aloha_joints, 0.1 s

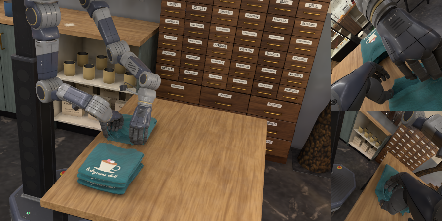R joints 23 8 4 86 45 -113 -106, 352 -201 841, 0 19 -98, -1 98 19, 31, tips 15 24 124, 21 70 125, 4 70 125, -13 70 122, -28 73 109. L joints -35 52 -16 31 34 -64 -53, 474 -199 840, 0 17 -99, -1 99 17, 31, tips 15 -24 124, 21 -70 125, 4 -70 125, -12 -70 122, -27 -72 109. Torso joints 663. Base. Camera 884 -1492 1642, -20 87 -44, 96 27 9
[-0.604, 0.912, -0.280, 0.544, 0.598, -1.125, -0.916, 0.32, 0.015, -0.024, 0.124, 0.021, -0.070, 0.125, 0.004, -0.070, 0.125, -0.012, -0.070, 0.122, -0.027, -0.072, 0.109, 0.400, 0.138, 0.063, 1.502, 0.786, -1.964, -1.853, 0.33, 0.015, 0.024, 0.124, 0.021, 0.070, 0.125, 0.004, 0.070, 0.125, -0.013, 0.070, 0.122, -0.028, 0.073, 0.109, 0.663, 0.000, 0.000, 0.000]

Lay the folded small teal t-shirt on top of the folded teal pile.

[-0.602, 0.907, -0.263, 0.565, 0.624, -1.118, -0.933, 0.39, 0.015, -0.021, 0.124, 0.021, -0.073, 0.125, 0.004, -0.073, 0.125, -0.012, -0.074, 0.122, -0.027, -0.076, 0.109, 0.404, 0.147, 0.061, 1.537, 0.757, -1.986, -1.837, 0.39, 0.015, 0.020, 0.124, 0.021, 0.073, 0.125, 0.004, 0.073, 0.125, -0.013, 0.074, 0.122, -0.028, 0.076, 0.109, 0.663, 0.000, 0.000, 0.000]
